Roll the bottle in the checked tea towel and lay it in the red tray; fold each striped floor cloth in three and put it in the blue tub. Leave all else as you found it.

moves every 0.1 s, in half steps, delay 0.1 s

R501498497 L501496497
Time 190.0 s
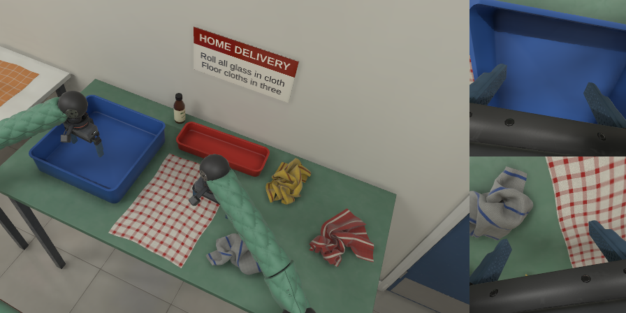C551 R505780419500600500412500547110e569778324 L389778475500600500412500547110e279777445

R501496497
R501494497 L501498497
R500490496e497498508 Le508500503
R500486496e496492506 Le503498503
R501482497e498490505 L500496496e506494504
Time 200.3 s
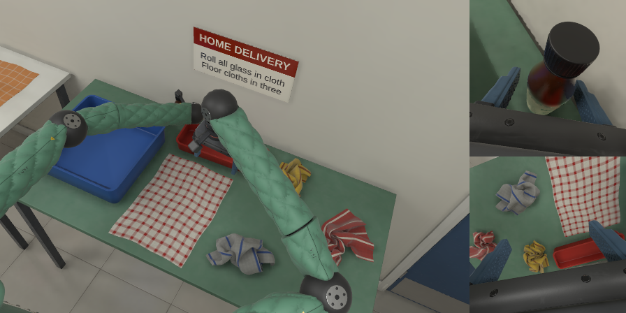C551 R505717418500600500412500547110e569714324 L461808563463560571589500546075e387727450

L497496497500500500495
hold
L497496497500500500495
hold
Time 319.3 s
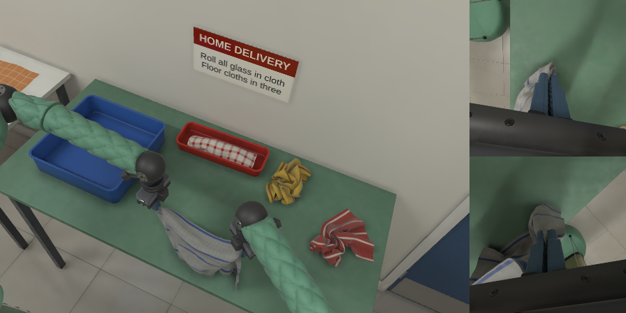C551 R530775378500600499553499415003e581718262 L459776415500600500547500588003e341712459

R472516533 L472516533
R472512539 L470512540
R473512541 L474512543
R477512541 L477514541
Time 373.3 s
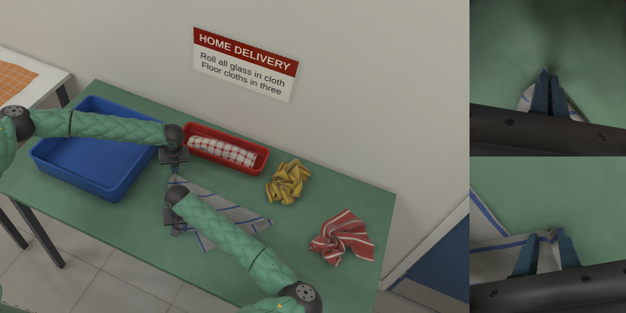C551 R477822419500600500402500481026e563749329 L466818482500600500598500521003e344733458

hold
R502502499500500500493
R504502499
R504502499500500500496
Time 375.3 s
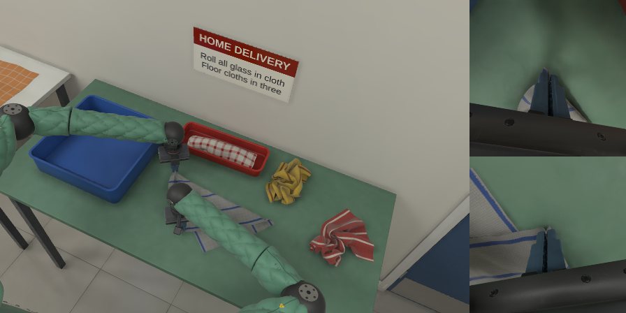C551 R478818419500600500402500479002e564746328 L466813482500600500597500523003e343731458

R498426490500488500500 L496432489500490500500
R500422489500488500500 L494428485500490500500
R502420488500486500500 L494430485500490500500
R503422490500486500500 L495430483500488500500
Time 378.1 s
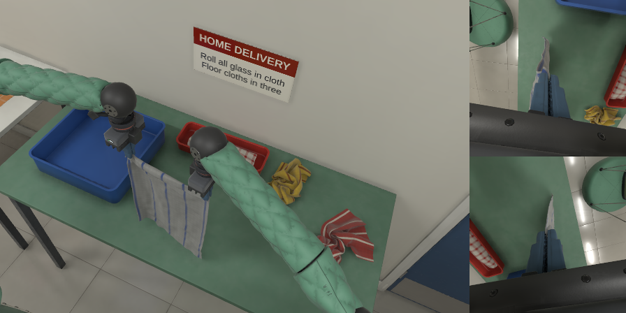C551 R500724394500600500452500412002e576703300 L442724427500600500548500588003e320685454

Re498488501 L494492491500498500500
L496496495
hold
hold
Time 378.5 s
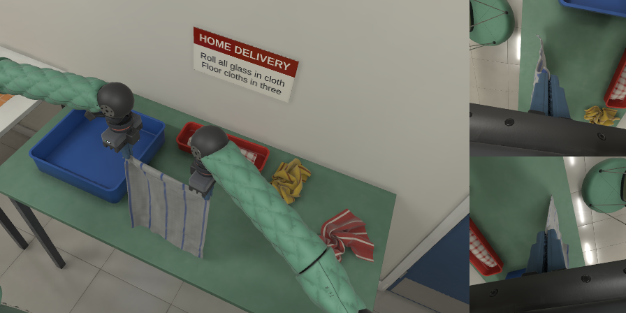C551 R500723394500600500453500412002e576699298 L441723425500600500547500588003e320684453

hold
hold
hold
hold
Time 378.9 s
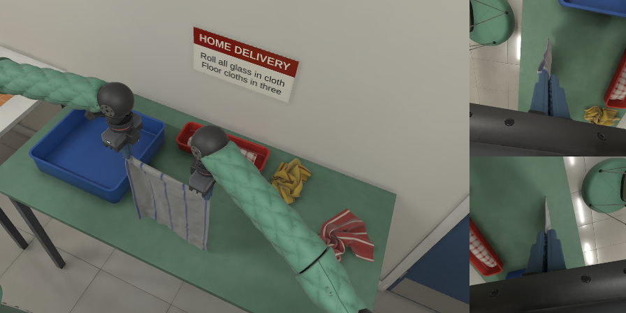C551 R500723394500600500453500412002e576699298 L441723425500600500547500588003e320684453

hold
hold
hold
hold
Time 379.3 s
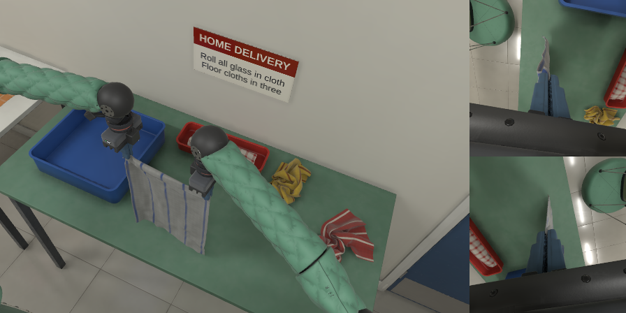C551 R500723394500600500453500412002e576699298 L441723425500600500547500588003e320684453

hold
hold
hold
hold
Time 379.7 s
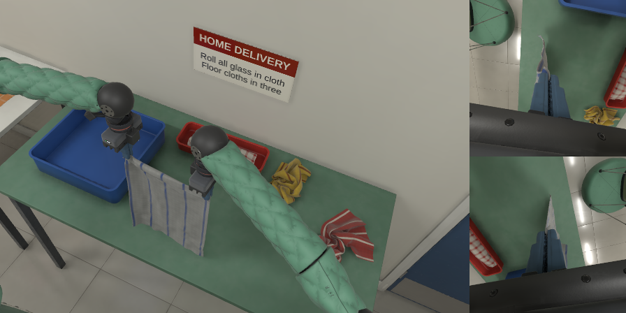C551 R500723394500600500453500412002e576699298 L441723425500600500547500588003e320684453

hold
hold
hold
hold
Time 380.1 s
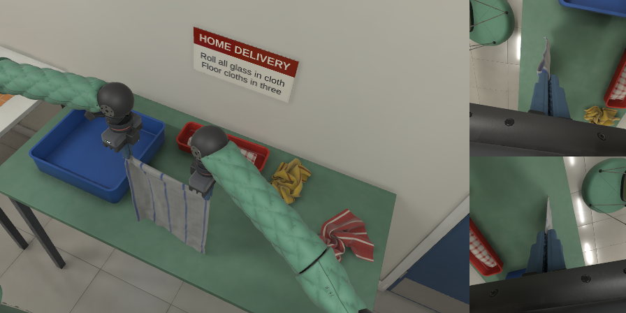C551 R500723394500600500453500412002e576699298 L441723425500600500547500588003e320684453

hold
hold
hold
hold
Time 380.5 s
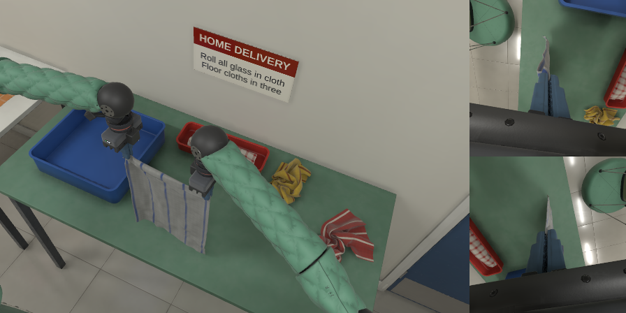C551 R500723394500600500453500412002e576699298 L441723425500600500547500588003e320684453

hold
hold
hold
R496502501500498500500 L498502501
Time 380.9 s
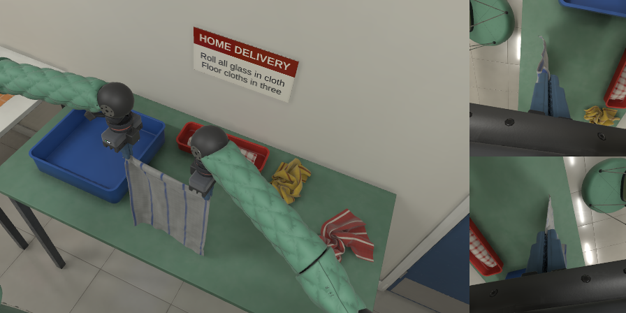C551 R500723394500600500453500412002e576699298 L441723425500600500547500588003e320684453

R497510503 L498510501
R500522506 L500522504e504514505
R504532509499500498500 L502532510
R505538513 L503538514
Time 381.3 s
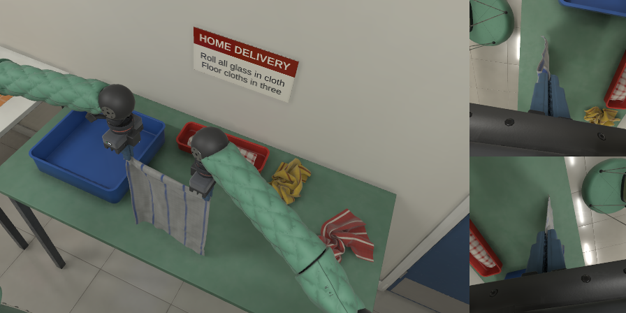C551 R501726395500600500454500411002e576701299 L442726426500600500547500588003e320685454

R505542519 L505544519
R510542524 L510542524
R511540528 L511540528
R514538531 L514538529e514526508
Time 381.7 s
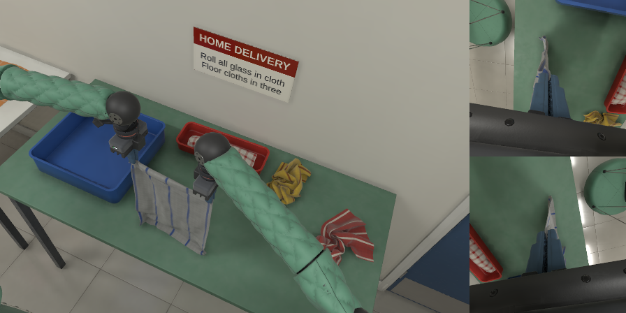C551 R503735399500600500454500411002e577705301 L444735430500600500547500588003e321691455

R515538533 L515538533e516524507
R515538533 L515538533e516524507
R515536533 L515538533
R514536531 L515536533
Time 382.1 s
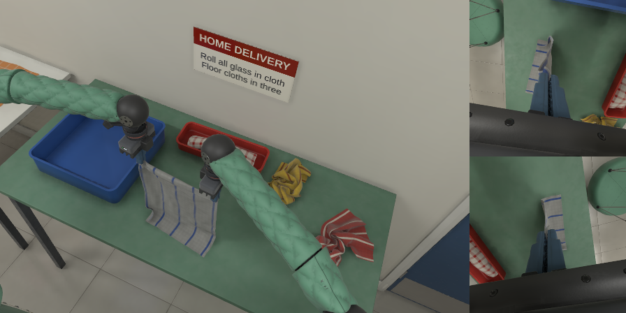C551 R507744406500600499454500411002e576710303 L448744437500600500547500588003e323695456

R514538531 L515538533
R512538532e491516527 L514538531
R514536531 L514538531e517526506
R514536531 L512538532
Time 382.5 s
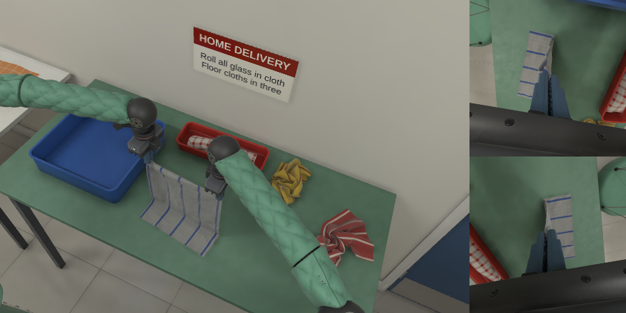C551 R510753413500600499454500411002e575713306 L452753444500600500547500588003e325700457

R515536533 L514536531
R512540532 L514540531
R515538533 L515538533
R514536531 L514536531
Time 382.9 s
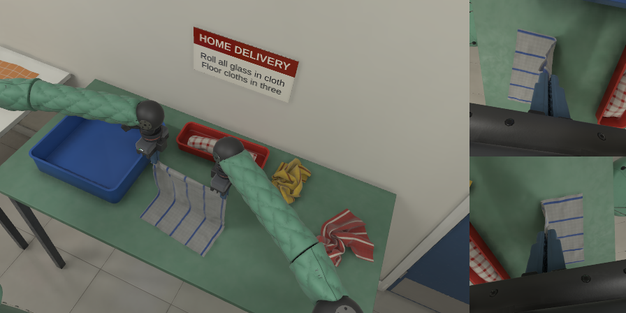C551 R514762420500600499454500411002e574716310 L455762452500600500547500588003e329704458

R514536531 L514536531
R512536532 L514536531e525524503
R512536532 L512536532e527520502
R514536531 L515536533
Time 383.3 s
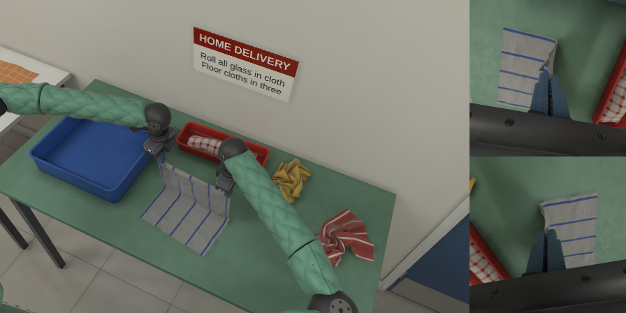C551 R518770428500600499454500411002e573720314 L459770459500600500547500588003e332709459

R515536533 L515536533
R515536533 L515536533
R515534533 L515536533
R515536533 L515536533
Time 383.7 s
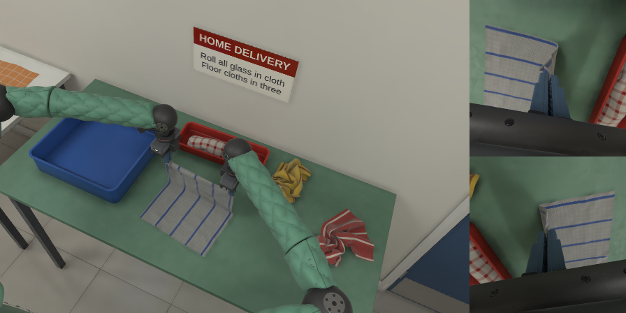C551 R522779435500600499454500411002e571724318 L463779466500600500547500588003e336713459

R516534535e482514537 L516534535
R516534535 L516536535
R516534535 L515534533
R515536533 L515536533
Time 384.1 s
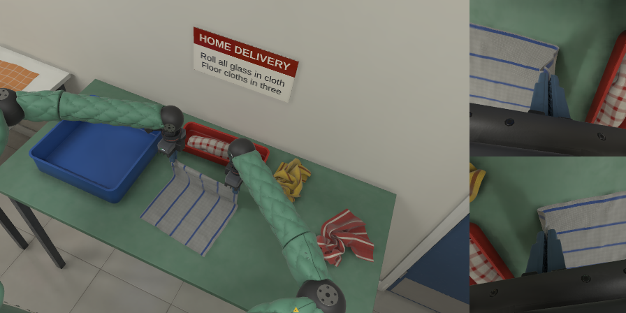C551 R526787443500600499454500411002e569727323 L467787474500600500547500588003e341717459

R515536533 L515536533e542526498
R515536533 L516536535e540526497
R514534531 L515534533e542526497
R514536531 L512538532
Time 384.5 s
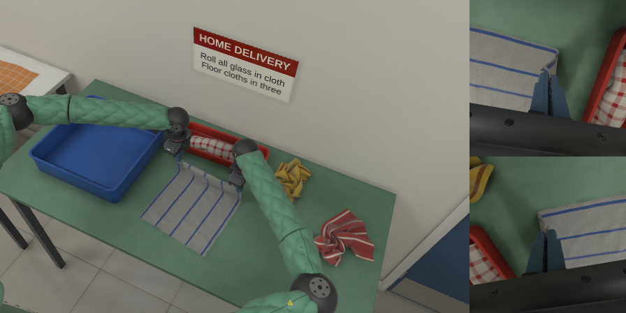C551 R530796450500600499454500411002e566731329 L471795481500600500547500588003e347721459

R514536531 L514536531
R510538526 L512536525
R511526523 L511526522
R506516515 L506518515
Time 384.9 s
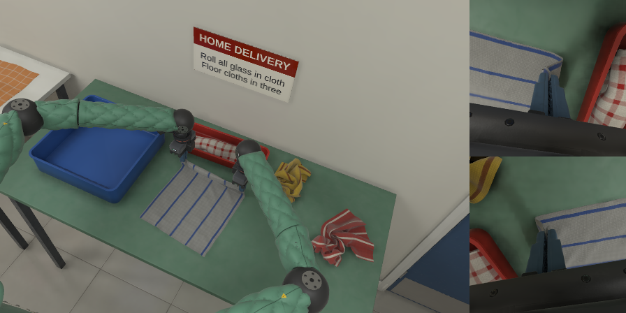C551 R533805457500600499454500411002e563735334 L474804488500600500547500588003e352726458

R501510508 L503512507
R499502503 L499502503
L498498501
hold
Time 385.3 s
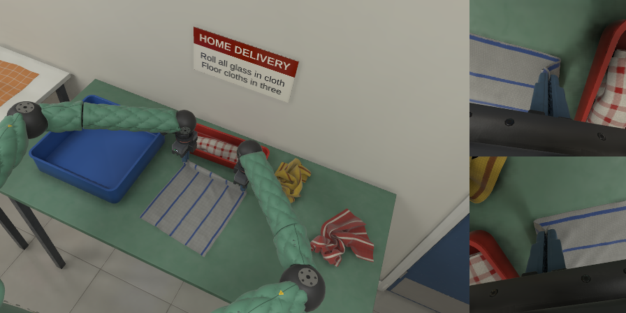C551 R534808459500600500454500411002e561737335 L476808490500600500547500588003e354728458

hold
hold
hold
hold
hold
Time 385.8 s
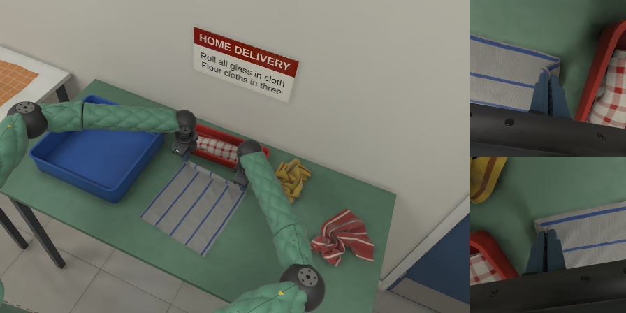C551 R534808459500600500454500411002e561737335 L476808491500600500547500588003e354728458

hold
R496496495 L496494495
R494494490 L492494490
R488492481 L487492484
R481490473 L484492476
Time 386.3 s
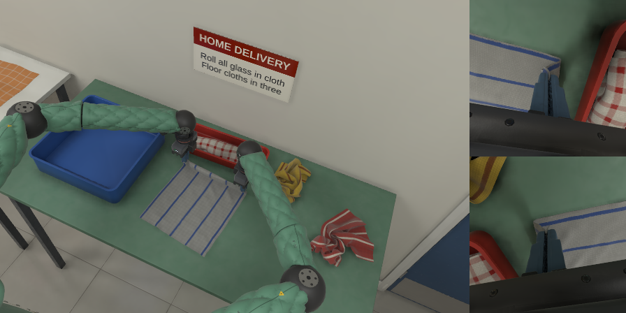C551 R534808458500600500454500411002e562737335 L475807490500600500547500588003e353728458

R477492468500502500500 L480492471e498502501
R477494464e503504492 L479494468500502500500
R477496464e503502492 L479496468
R477498464e502506495 L478500466497502499500
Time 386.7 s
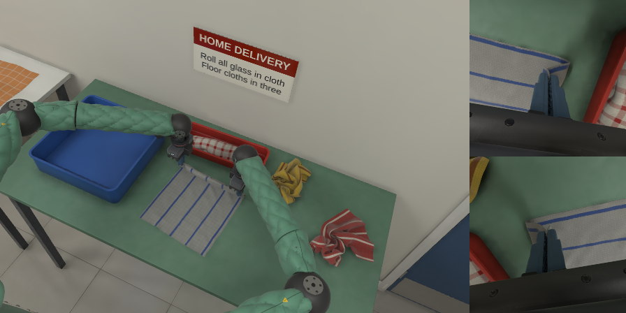C551 R530807452501600500453500412002e565736330 L472806484500600501547499588003e349726459

R477506464498502501500e502514493 L478508466
R477510464e502514493 L479512468500502500500
R477514464500502500500 L480514467
R480518465 L479518468
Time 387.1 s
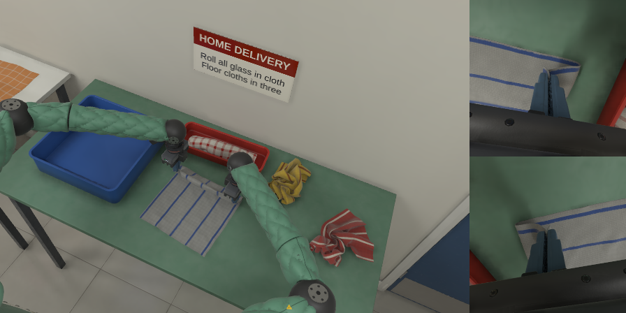C551 R525808445500600500452500412002e567737325 L468808477501600500549500587003e344727459

R480520467 L479520469
R479522468 L480520471500502500500
R479524468500502500500 L483524472
R483524472 L483524474
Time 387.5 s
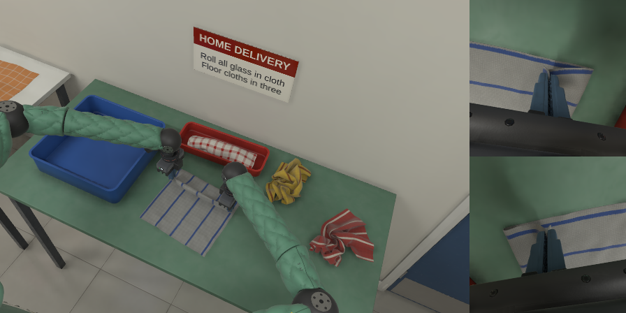C551 R521813437500600500451500413002e569739321 L464813471500600500549499587003e340729459

R484522476 L485524478
R486520480 L486522480
R490514485 L490514485500502500500
R494508490 L493506492
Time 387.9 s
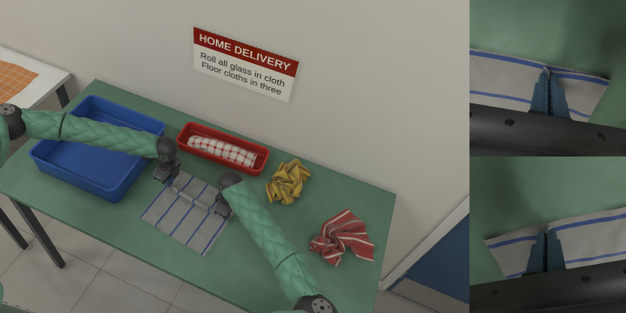C551 R518818432500600500450500413002e569742318 L461818466500600500550499587003e337733458

R496502495 L496502495
hold
hold
hold
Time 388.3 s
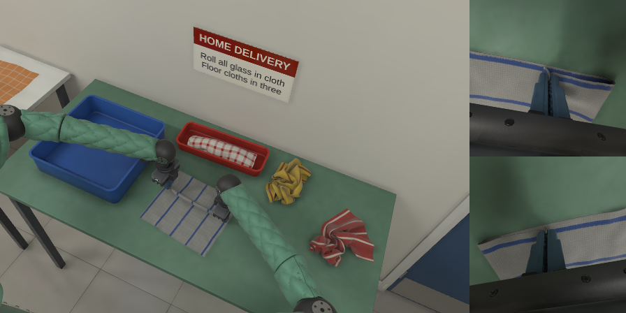C551 R518820431500600500450500413002e569743317 L460820465500600500550500586003e337733458

R497500497500500500514 L497498499500500500514
R496500495500500500517 L497498497500500500517e511500500
R495500493 L495496493
R495494493500500500513 L494494491500500500517
R494494491 L494496490
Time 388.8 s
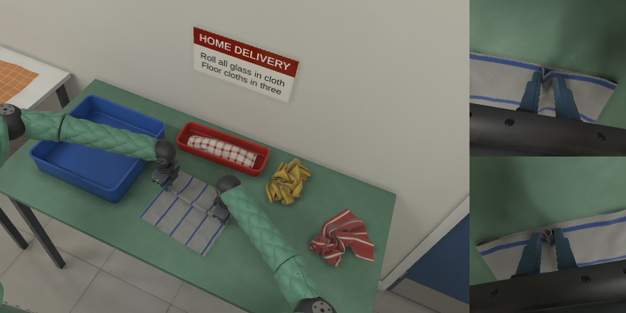C551 R517820430500600500450500413019e570743317 L460820465500600500550500586020e337732458

R492494490500500500508 L494496490500500500509
R492490490e495498510 L494492490
R494482490e497492510 L492482490
R494464490 L492464490
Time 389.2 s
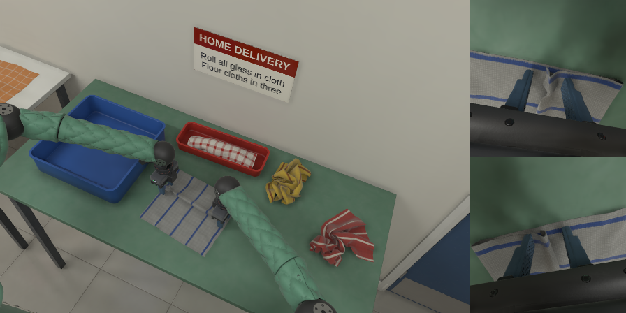C551 R516819429500600500450500413040e570742316 L459819463500600500550500586041e336732458

R492448486 L490448487
R489444483 L488444481
R485450478 L486450475
R482456471 L482456471
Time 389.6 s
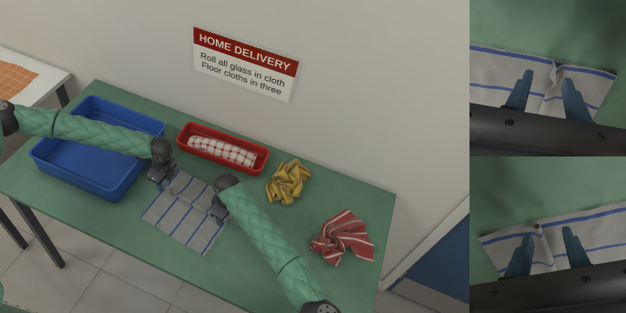C551 R515810426500600500450500413040e572738314 L457810460500600500550500586041e333728459

R480460465 L480462467e494486500
R481470469 L481470469e494486500
R484480476 L486478475
R492488486 L490488487
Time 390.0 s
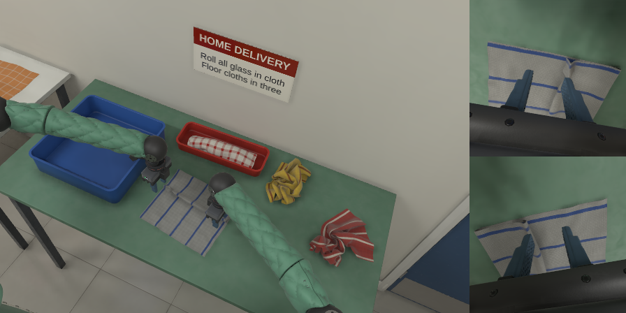C551 R511803420500600500450500413040e573735310 L454802453500600501550499586041e329724459

L496496495
R497496499
hold
R498498501 L498498501
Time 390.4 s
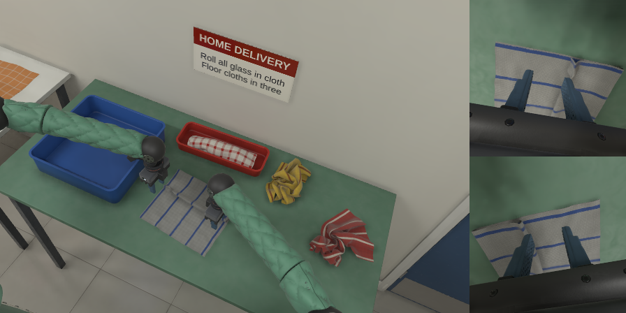C551 R511802418500600500450500413040e574735309 L453801452500600500550500586041e328723459

R499506513 L507506506
R500518528 L519518516
R502530544e480514549 L533532528
R505538552 L537538533
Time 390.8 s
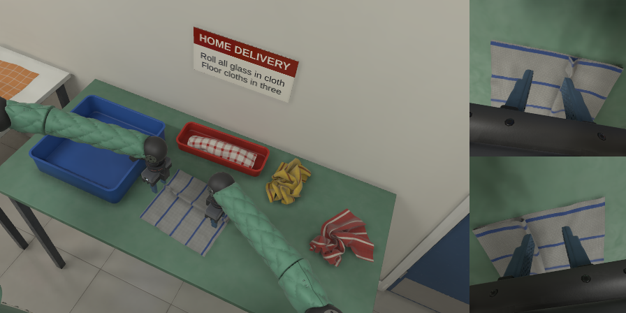C551 R511803421500600500450500413040e573736311 L455803454500600500550500586041e331724459

R504538543 L531540524
R500536528501502497500 L519536516
R499532513 L509532507
R498528505 L501528504e516520498
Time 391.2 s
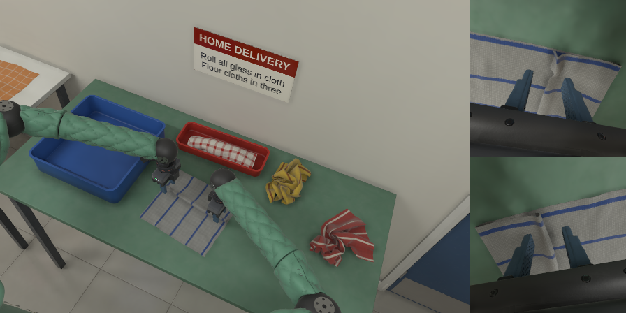C551 R512812430500600499450500414040e570739319 L462813459500600500550500586041e338730459

R500526500 L498528501e516520498
R500526500500500500500 L498526501e516520498
R500522500 L498522501
R498512501 L498512501
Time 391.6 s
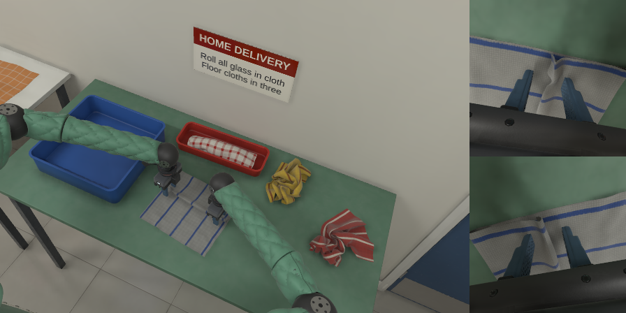C551 R512819431501600500450500414040e569742320 L463819460500600500550500586041e339732458

R497504499 L497504499
hold
hold
hold
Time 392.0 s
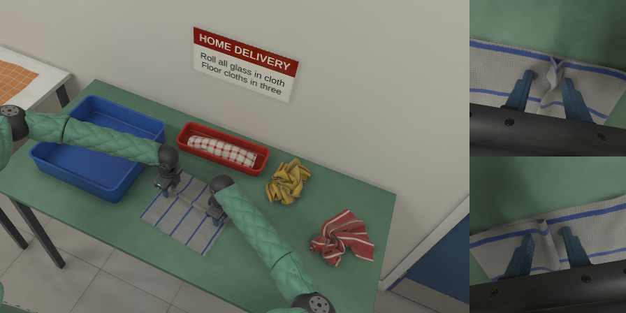C551 R512821431501600500450500414040e568743320 L463821460500600500550500586041e340733458

hold
R498496501500500500496 L500498500499500498496
R499496503 L501498502
R499496503 L499498503
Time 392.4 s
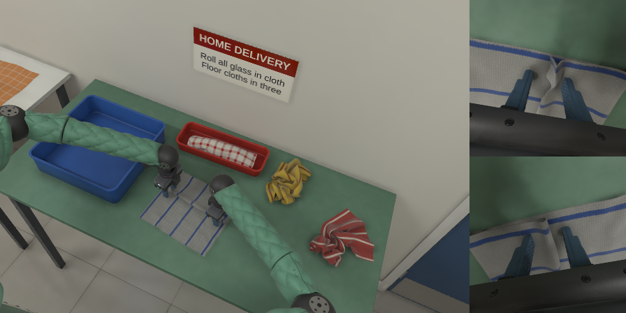C551 R513821431501600500450500414037e568743320 L463821460501600500550500586041e339733458

R499496503500500500496 L499496503500500500496
R501496502 L499496503
R501498502500500500496 L501496502500500500496
R501498502 L501498502
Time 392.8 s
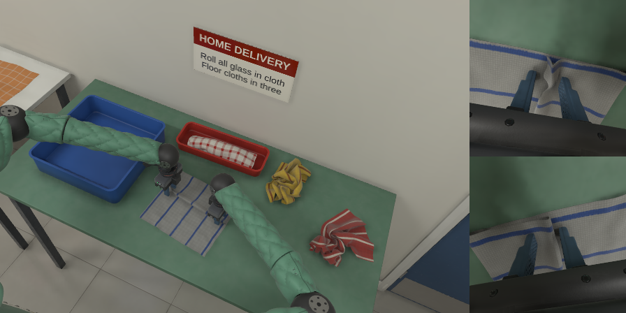C551 R513821432500600500450500414028e568743320 L463821461501600500550500586029e340734458

R499496503500500500496 L501498502500500500496
hold
R498496501500500500496 L497496499500500500496
hold
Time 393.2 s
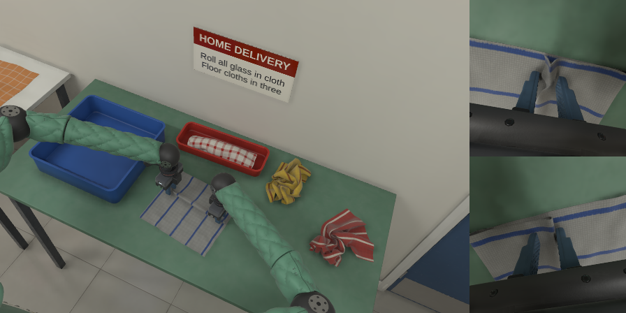C551 R513821433500600499449500414020e568743321 L464821462500600500550500586021e340734458

R497498499502500499496 L497498499500500500496
hold
R497496499500500500496 L497498499500500500496
R497496499 L497496499
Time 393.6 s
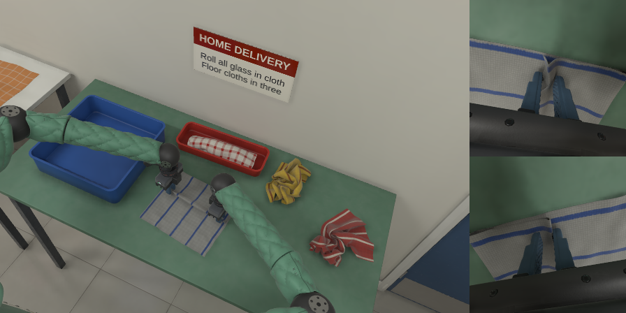C551 R513821433500600500449500414012e568743320 L463821462500600500550500586013e340734458

R497496499500500500497 L497496499500500500496
R497496499498500501500 L497496499498500501500
R499494498493500503497 L497494499493500505497
R497490499486500508500 L499490498486500508500
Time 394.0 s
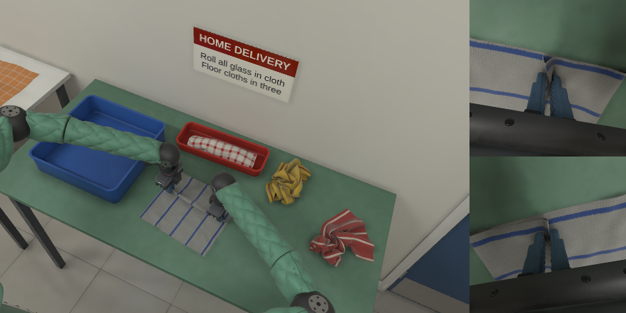C551 R513821433499600499449498414003e568743321 L463821462500600498550502586003e340734458

R497486499479500513497 L499488498480500510497
R498486501475500514500 L497488499475500514500
R497488499474500515500 L497488499474500515500
R497492497474500515505e473508547 L497490499472500515505e550514495
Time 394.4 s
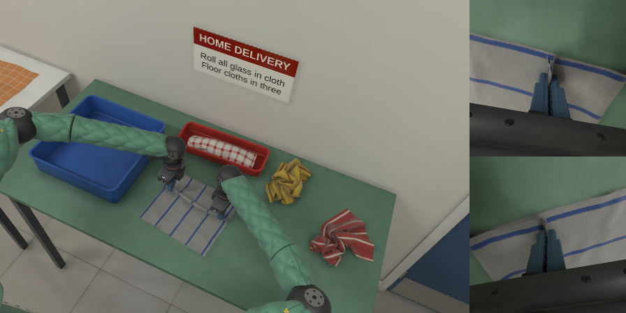C551 R513819433490598483450480415002e566744325 L464819462490598483549520585003e345735458

R497494499474500515500e473510545 L497492499474500515500
R497492499472500515500 L497492499474500517500
R497494499472500515500 L497496497472500517500
R499494498474500515500 L497494499472500515500
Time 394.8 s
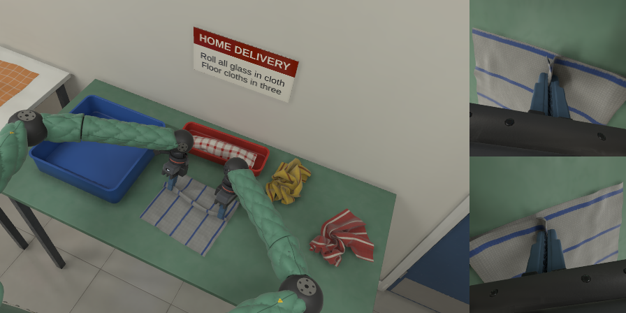C551 R513818433479591464454458422002e562745332 L463818462479591464546542579003e352737457

R497494499474500515500 L499494498472500515500
R497496497475500514500e465516548 L497496499475500514500
R495496498479500513500e468506545 L497496497481500512500
R497496497486500508515 L497496497488500507514
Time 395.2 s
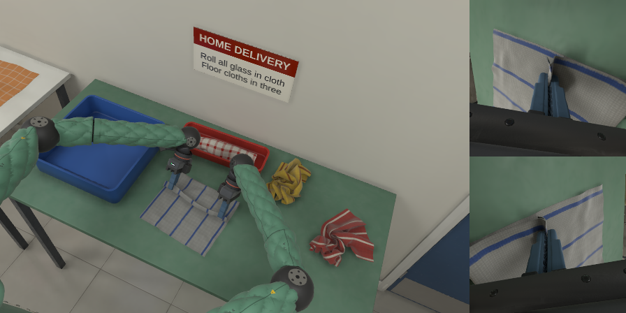C551 R513818433469580448460440431002e557747339 L464818462470579447540561569003e360741455

R496494495494500502506 L495496493495500504505
R494494490497500499509e489502515 L492496490498500501511
R493492488 L491492488500500500500
R492490490500500500519 L492490490500500500518
